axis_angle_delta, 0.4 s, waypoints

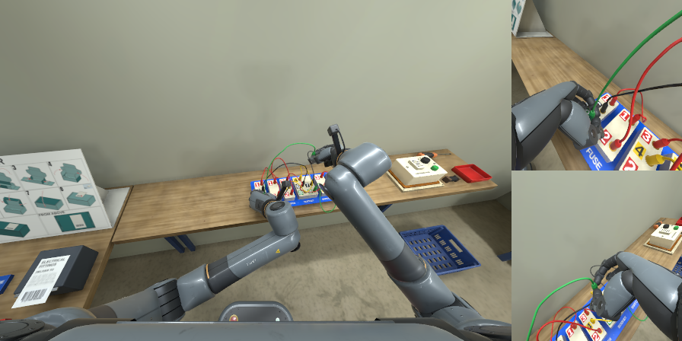R 542 -192 230, 47 55 -69, 64 -75 -16, 0, tips 17 36 108, 25 57 109, 6 45 63, -14 43 56. L 514 -42 51, 63 -34 -70, -31 -93 18, 0, tips 19 -38 107, 24 -52 107, 6 -45 65, -13 -42 57. Base. Head 0 48. Camera 129 -1 623, 67 0 -74, 0 -100 0

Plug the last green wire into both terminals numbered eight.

right position: 0.0 0.1 0.0; thumb: 0.4 1.3 -0.7; index: -0.1 -1.2 -0.8; middle: 0.0 0.0 0.0; ring: 0.0 0.0 0.0
left position: -0.2 0.2 0.6; rotation: -0.12 -0.93 -0.35 0.1; gripper: 1.0; thumb: -0.2 0.9 0.2; index: 0.1 -1.3 0.2; middle: 0.0 0.1 0.9; ring: 0.0 0.1 1.0
base: 0.0 0.0 0.1
